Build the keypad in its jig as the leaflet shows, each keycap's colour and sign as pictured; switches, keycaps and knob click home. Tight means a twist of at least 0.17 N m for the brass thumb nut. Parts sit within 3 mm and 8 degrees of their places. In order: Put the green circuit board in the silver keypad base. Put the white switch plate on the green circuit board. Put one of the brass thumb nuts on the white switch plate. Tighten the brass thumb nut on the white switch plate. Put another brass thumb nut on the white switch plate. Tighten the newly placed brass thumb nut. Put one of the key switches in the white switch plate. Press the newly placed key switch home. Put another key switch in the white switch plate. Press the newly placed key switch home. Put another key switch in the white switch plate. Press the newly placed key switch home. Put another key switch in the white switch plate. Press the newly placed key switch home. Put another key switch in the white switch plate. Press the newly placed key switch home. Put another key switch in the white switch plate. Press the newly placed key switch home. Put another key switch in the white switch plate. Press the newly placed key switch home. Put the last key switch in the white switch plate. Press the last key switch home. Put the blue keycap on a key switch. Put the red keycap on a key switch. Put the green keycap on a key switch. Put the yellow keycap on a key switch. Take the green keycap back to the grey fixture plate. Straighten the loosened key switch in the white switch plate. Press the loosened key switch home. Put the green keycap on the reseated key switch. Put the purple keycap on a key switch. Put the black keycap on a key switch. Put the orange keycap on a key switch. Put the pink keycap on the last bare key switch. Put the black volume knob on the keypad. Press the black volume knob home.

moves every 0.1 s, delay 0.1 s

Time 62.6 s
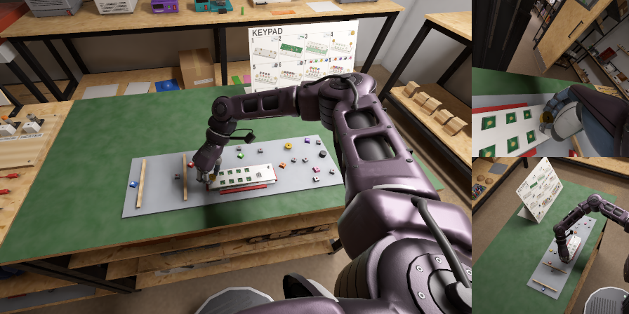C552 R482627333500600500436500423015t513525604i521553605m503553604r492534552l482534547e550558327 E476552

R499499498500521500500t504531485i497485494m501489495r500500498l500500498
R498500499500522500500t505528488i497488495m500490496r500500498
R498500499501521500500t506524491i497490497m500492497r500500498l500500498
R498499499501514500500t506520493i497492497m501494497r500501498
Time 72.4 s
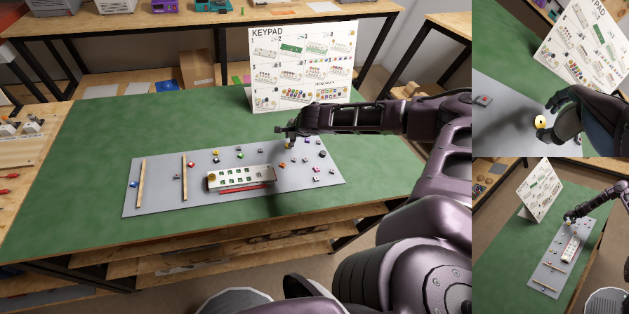C552 R545628370499600500509500600034t513516605i520562605m505562605r491534555l482533550e589552307 E476552

R499506499
R499511499
R499512499
R499510499
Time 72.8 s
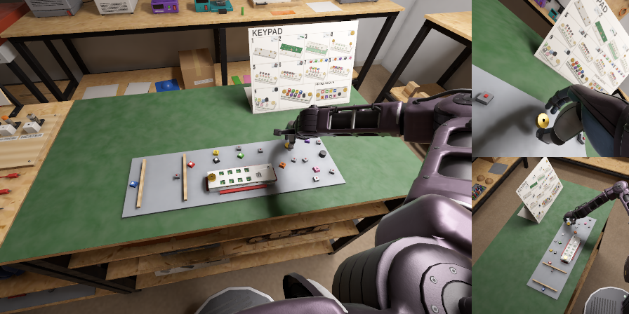C552 R545631370499600500509501600034t513516605i520562605m505562605r491534555l482533550e588553308 E476552

R499506499
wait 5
R500499500
hold
hold
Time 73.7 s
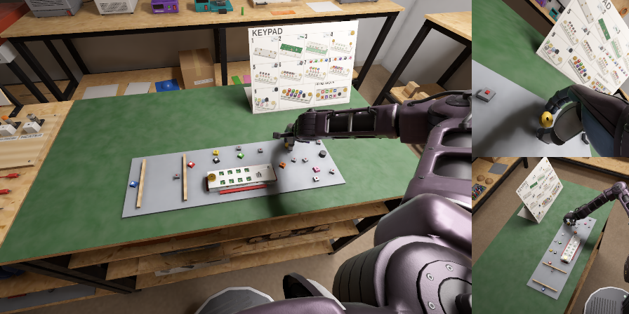C552 R545634370499600500509501600034t513516605i520562605m505562605r491534555l482533550e587554309 E476552

hold
Rt500505500i500496500m501495500
hold
Rt500505500i500496500m500495500
Rt500505500i500496500m500495500
Rt500505500i500496500m500495500
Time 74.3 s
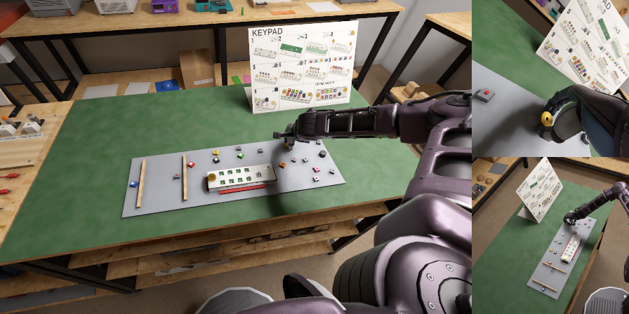C552 R545634370499600500509500600026t513520605i520558605m506558605r491534555l482533550e587554309 E476552

Rt500505500i500496500m500495500
Rt500500499i500496501m499500500
Rt500503499i499500500m500499499
Rt500508498i499499499m500496498r500500499
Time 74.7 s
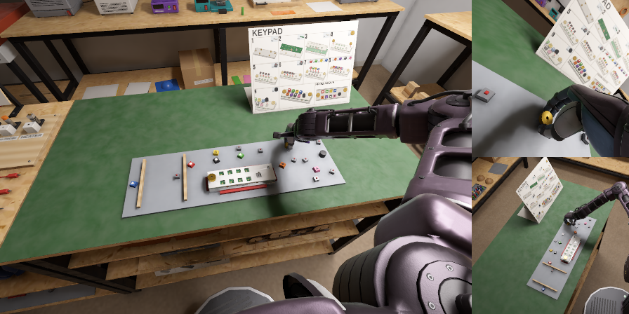C552 R545634370499600500509500600020t513522605i520555605m505555606r491534555l482533550e587554309 E476552

Rt501510498i499498499r500500498l501500498
R498494497500498499500t500508498i500498499
R495485494500494499500r500500498
R488479486500484500500t500506499i500497499r500500498l500500498
